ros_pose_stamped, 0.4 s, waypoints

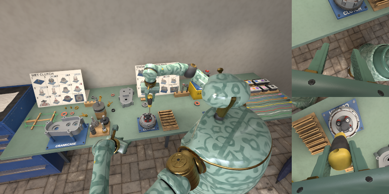R 474 5 275, 0 0 -100, 70 71 0, 32. L 404 274 174, 23 -63 -74, -94 -34 0, 42. Base. Camera 34 467 865, 54 -52 -67, -70 -71 -1
right_pose: {position: {x: 0.4740, y: 0.0045, z: 0.2749}, orientation: {x: 0.380, y: 0.925, z: 0.000, w: 0.002}}
right_gripper: {position: 0.0321}
left_pose: {position: {x: 0.4036, y: 0.2743, z: 0.1742}, orientation: {x: 0.764, y: -0.535, z: 0.294, w: 0.209}}
left_gripper: {position: 0.0423}
base: {forward: 0.0000, left: 0.0000, turn_left: 0.000}

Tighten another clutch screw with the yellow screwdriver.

right_pose: {position: {x: 0.4857, y: 0.0055, z: 0.2785}, orientation: {x: -0.061, y: 0.998, z: 0.000, w: 0.004}}
right_gripper: {position: 0.0224}
left_pose: {position: {x: 0.4035, y: 0.2741, z: 0.1745}, orientation: {x: 0.764, y: -0.535, z: 0.294, w: 0.209}}
base: {forward: -0.0001, left: -0.0001, turn_left: 0.000}
